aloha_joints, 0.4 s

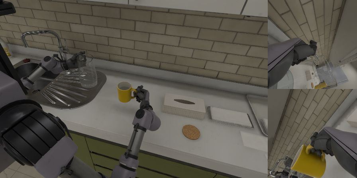R joints 5 27 114 91 -42 42, 535 -179 204, 9 99 6, 100 -9 -4, 0, tips 33 83 83, 20 29 90, 5 25 82, -11 37 56, -27 36 55. L joints 14 31 101 114 -42 34, 578 218 245, 7 -96 28, -100 -6 5, 0, tips 48 -86 84, 22 -45 71, 5 -46 61, -12 -44 56, -28 -42 55. Torso joints 478. Base. Camera -15 -520 749, 66 40 -64, 54 -84 3
[0.244, 0.540, 1.755, 1.985, -0.725, 0.596, 0.00, 0.048, -0.086, 0.084, 0.022, -0.045, 0.071, 0.005, -0.046, 0.061, -0.012, -0.044, 0.056, -0.028, -0.042, 0.055, 0.088, 0.478, 1.985, 1.591, -0.735, 0.738, 0.00, 0.033, 0.083, 0.083, 0.020, 0.029, 0.090, 0.005, 0.025, 0.082, -0.011, 0.037, 0.056, -0.027, 0.036, 0.055, 0.478, 0.000, 0.000, 0.000]

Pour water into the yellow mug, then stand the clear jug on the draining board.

[0.246, 0.538, 1.757, 1.976, -0.724, 0.617, 0.00, 0.044, -0.089, 0.082, 0.022, -0.046, 0.066, 0.005, -0.048, 0.058, -0.012, -0.045, 0.054, -0.028, -0.043, 0.055, 0.092, 0.475, 1.983, 1.590, -0.736, 0.744, 0.00, 0.030, 0.078, 0.090, 0.020, 0.027, 0.083, 0.005, 0.026, 0.076, -0.011, 0.035, 0.060, -0.027, 0.036, 0.055, 0.479, 0.000, -0.002, 0.051]
